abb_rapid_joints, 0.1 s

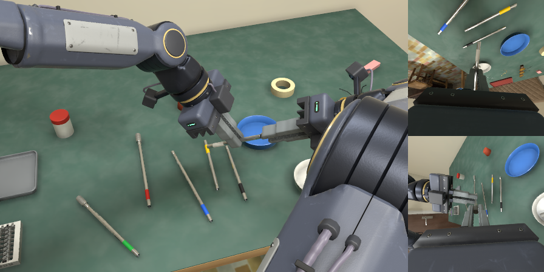R joints 3 60 -19 53 53 85 127, 629 -142 170, 0 85 -53, 43 -48 -76, 11. L joints -18 60 -1 64 13 43 101, 627 -75 137, 17 -52 -84, 98 9 15, 7. Torso joints 522. Camera 131 -233 655, 65 29 -70, 38 -92 -2
T_ROB_R: MoveAbsJ [3.2,59.7,-19.3,53.4,53.2,85.0,126.6], vmax, fine, tool0;
T_ROB_R: g_MoveTo 10.7;
T_ROB_L: MoveAbsJ [-18.4,60.0,-1.1,63.9,12.6,43.4,100.8], vmax, fine, tool0;
T_ROB_L: g_MoveTo 6.6;
Set_torso [522.1];

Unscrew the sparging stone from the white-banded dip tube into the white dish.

T_ROB_R: MoveAbsJ [5.1,59.0,-14.8,53.7,49.7,83.2,96.1], vmax, fine, tool0;
T_ROB_R: g_MoveTo 0.0;
T_ROB_L: MoveAbsJ [-18.4,60.0,-1.1,63.9,12.6,43.4,100.9], vmax, fine, tool0;
T_ROB_L: g_MoveTo 0.0;
